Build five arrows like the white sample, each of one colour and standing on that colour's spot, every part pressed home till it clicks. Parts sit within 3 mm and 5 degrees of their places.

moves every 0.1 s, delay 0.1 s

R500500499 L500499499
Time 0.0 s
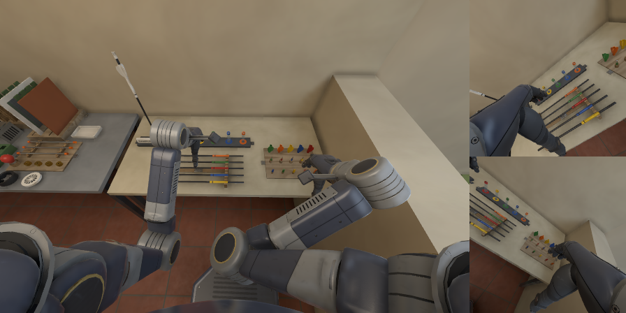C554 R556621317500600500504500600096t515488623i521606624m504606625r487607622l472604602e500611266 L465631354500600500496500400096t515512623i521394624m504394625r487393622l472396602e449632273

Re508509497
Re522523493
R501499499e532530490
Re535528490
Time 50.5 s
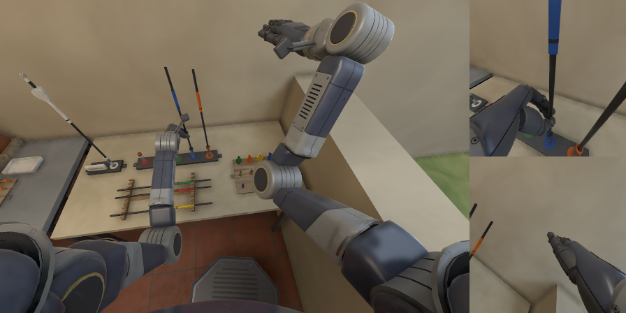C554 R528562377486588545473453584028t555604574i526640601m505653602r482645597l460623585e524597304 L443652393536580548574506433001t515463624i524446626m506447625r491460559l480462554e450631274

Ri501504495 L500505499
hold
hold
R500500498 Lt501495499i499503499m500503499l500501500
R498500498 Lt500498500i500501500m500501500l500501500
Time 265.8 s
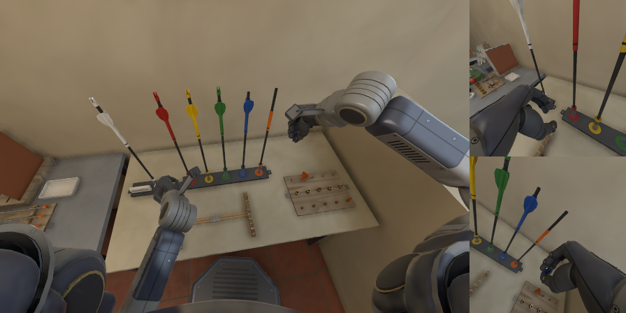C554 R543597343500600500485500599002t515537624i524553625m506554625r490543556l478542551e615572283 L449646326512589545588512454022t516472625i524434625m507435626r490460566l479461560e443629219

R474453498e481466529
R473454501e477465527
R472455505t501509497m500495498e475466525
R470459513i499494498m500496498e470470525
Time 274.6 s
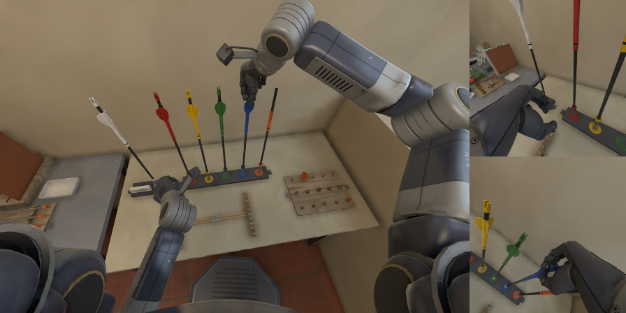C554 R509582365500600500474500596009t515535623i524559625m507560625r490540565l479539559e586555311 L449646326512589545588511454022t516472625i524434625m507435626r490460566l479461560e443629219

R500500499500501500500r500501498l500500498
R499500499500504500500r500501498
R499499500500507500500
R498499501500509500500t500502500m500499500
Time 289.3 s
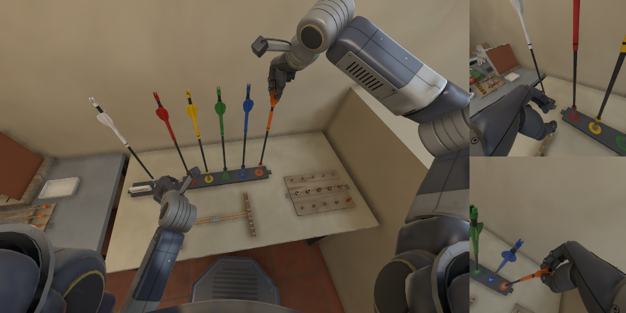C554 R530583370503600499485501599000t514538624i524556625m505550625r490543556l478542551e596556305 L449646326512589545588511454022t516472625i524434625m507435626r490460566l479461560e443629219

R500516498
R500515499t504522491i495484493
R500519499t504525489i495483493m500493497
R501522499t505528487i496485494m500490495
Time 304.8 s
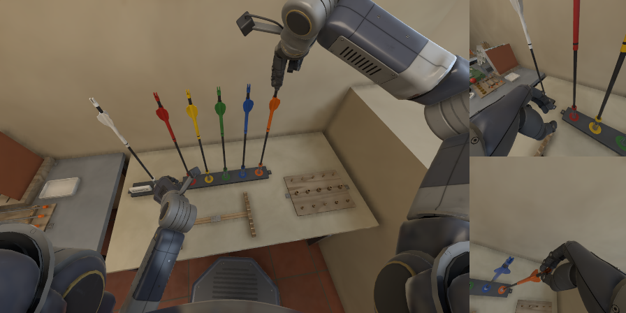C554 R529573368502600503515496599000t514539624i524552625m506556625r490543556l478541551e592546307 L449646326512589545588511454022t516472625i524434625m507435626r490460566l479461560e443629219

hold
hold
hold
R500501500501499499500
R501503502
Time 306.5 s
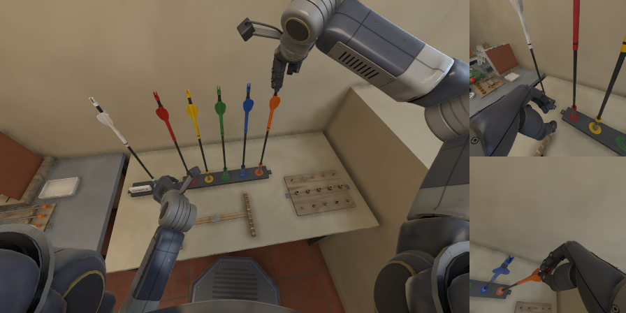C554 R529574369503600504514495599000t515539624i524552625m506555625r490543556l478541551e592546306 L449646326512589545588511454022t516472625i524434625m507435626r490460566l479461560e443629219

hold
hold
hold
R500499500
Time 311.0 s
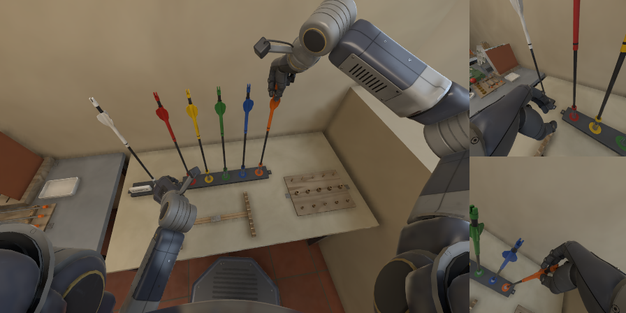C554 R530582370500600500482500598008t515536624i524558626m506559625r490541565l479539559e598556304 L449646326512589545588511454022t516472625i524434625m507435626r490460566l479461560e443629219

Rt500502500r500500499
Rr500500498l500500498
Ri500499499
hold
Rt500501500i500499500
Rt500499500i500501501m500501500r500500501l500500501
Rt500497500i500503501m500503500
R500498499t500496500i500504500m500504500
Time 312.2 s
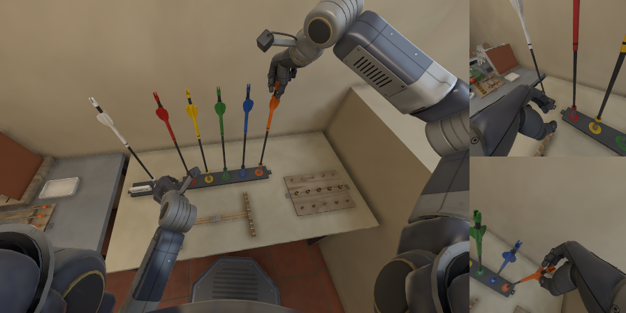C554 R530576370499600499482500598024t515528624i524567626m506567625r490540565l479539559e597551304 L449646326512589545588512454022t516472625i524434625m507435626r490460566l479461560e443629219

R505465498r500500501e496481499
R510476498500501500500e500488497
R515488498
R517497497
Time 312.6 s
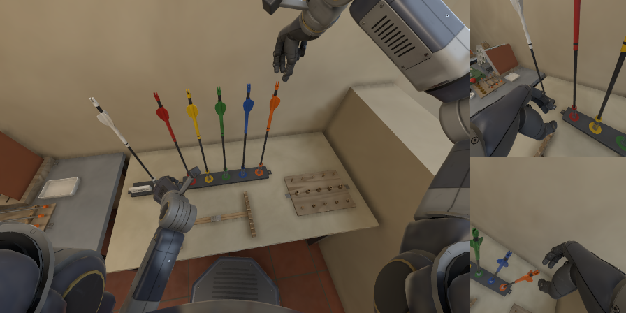C554 R532564369500600499484501599030t515525624i524569626m506570625r490540566l479539559e596545304 L449646326512589545588511454022t516472625i524434625m507435626r490460566l479461560e443629219

R511501497
hold
hold
hold
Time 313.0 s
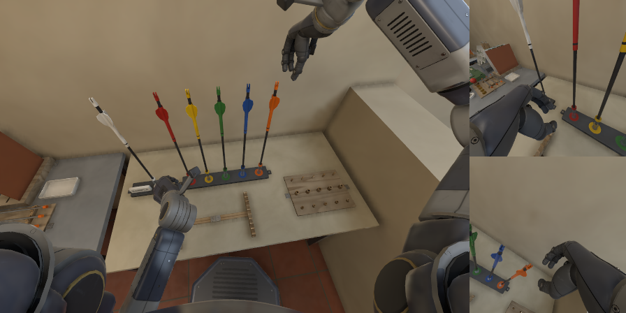C554 R537563369500600499484500599030t515525624i524569626m506570625r490540566l479539559e598546302 L449646326512589545588512454022t516472625i524434625m507435626r490460566l479461560e443629219

hold
R501499493500501500500t500496500i500504500m500503500
R503500485501501500500t500494500i500505500m500505500
R504500473t500495500
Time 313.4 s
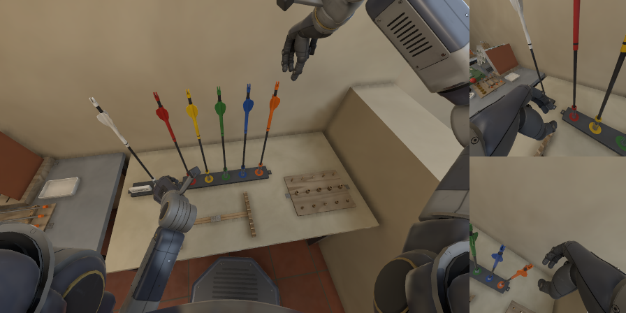C554 R537563368500600499485501599031t515524624i524570626m506570625r490540566l479539559e599546301 L449646326512589545588511454022t516472625i524434625m507435626r490460566l479461560e443629219

R506502462e518501483
R507508456500502500500
R508516455500503500500
R508527461499504500500
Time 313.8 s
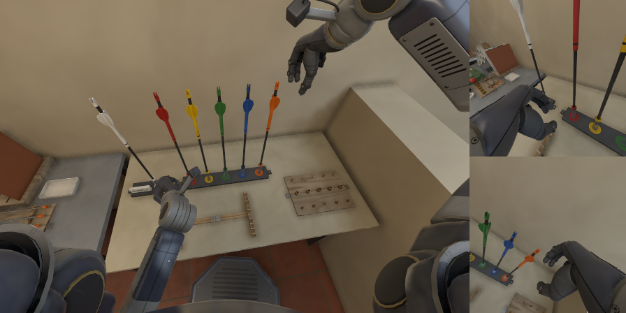C554 R539565353500600501486499599040t515520624i524574626m506575625r490540566l479539559e607547294 L449646326512589545588511454022t516472625i524434625m507435626r490460566l479461560e443629219

R508536469499505500500e515518483
R507543479499507500500e513519485
R505546486499507500500e509521489
R504544490500506500500e506521492
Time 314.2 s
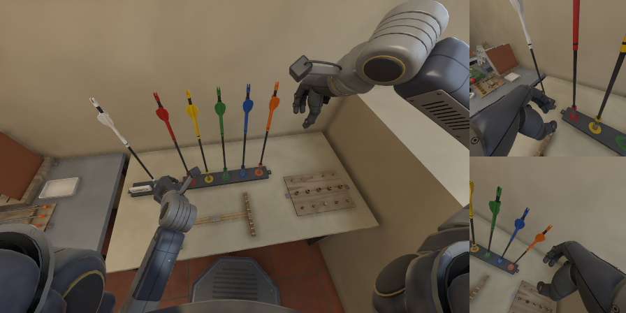C554 R543580340500600500495499600040t515520624i524574626m506575625r490540566l479539559e614555287 L449646326512589545588511454022t516472625i524434625m507435626r490460566l479461560e443629219

R504539492500506499500e505519492
R503529494500505500500e502514495
R502519496500503500500
R500509498
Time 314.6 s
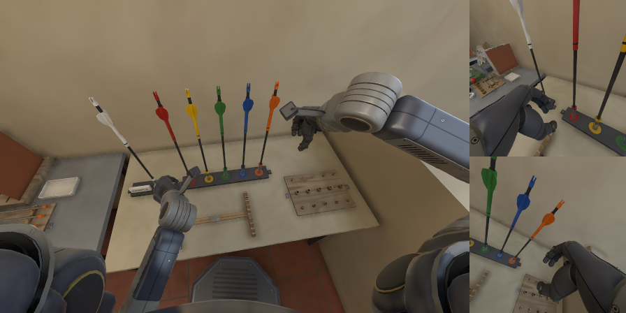C554 R545598337500600500504500600040t515519624i524574626m506575625r490540566l479539559e616564283 L449646326512589545588511454022t516472625i524434625m507435626r490460566l479461560e443629219

hold
hold
hold
hold
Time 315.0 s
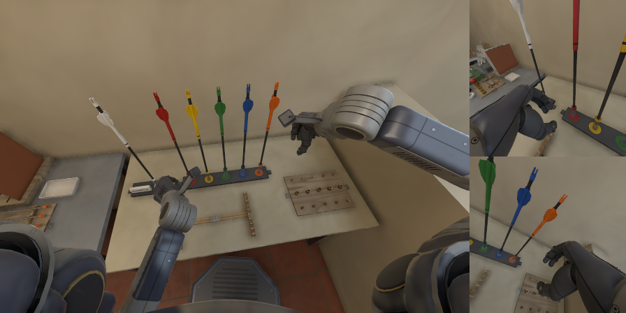C554 R545600336500600500504500600040t515520624i524574626m506575625r490540566l479539559e616565283 L449646326512589545588511454022t516472625i524434625m507435626r490460566l479461560e443629219

hold
hold
hold
hold
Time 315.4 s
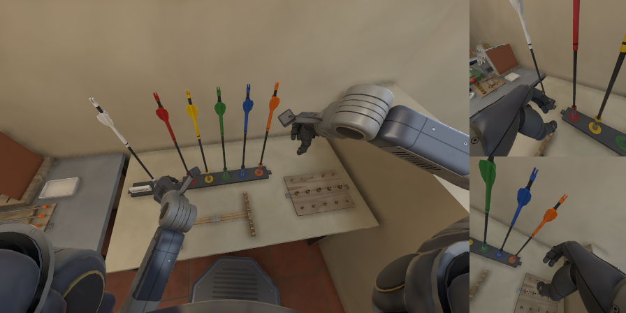C554 R545600336500600500504500600040t515520624i524574626m506575625r490540566l479539559e616565283 L449646326512589545588512454022t516472625i524434625m507435626r490460566l479461560e443629219

hold
hold
hold
hold
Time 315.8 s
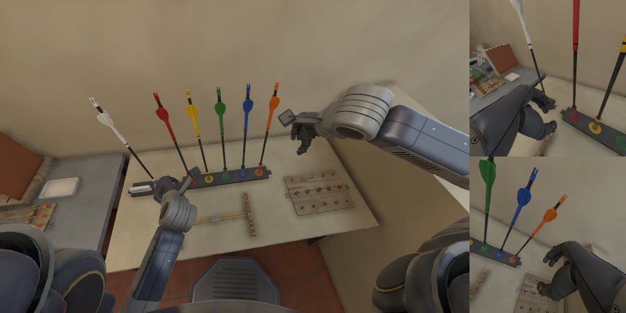C554 R545600336500600500504500600040t515519624i524574626m506575625r490540566l479539559e616565283 L449646326512589545588512454022t516472625i524434625m507435626r490460566l479461560e443629219

done
